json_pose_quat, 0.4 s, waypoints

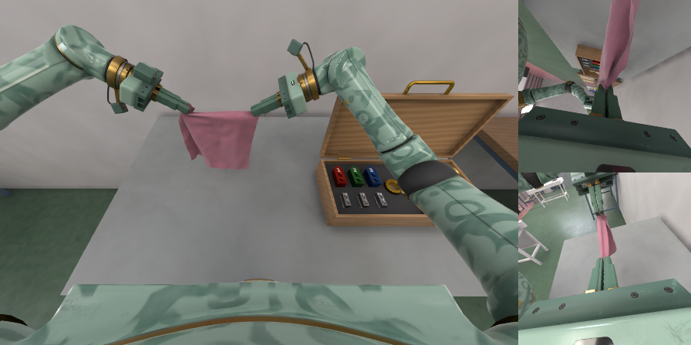R 517 8 320, -2 89 -45, 100 1 -2, 1. L 519 192 327, -2 -82 -57, 100 -2 0, 2. Base. Head 0 54. Camera 123 0 591, 58 0 -81, 0 -100 0
{"right": {"position": [0.517, 0.008, 0.320], "rotation": [0.379, -0.603, -0.601, -0.362], "gripper": 0.001}, "left": {"position": [0.519, 0.192, 0.327], "rotation": [0.324, 0.633, 0.621, -0.330], "gripper": 0.002}, "base": [0.000, 0.000, 0.000], "head": [0.001, 0.950]}

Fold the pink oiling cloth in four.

{"right": {"position": [0.519, 0.004, 0.322], "rotation": [0.363, -0.602, -0.610, -0.365], "gripper": 0.000}, "left": {"position": [0.521, 0.194, 0.322], "rotation": [0.324, 0.632, 0.623, -0.327], "gripper": 0.000}, "head": [0.000, 0.950]}
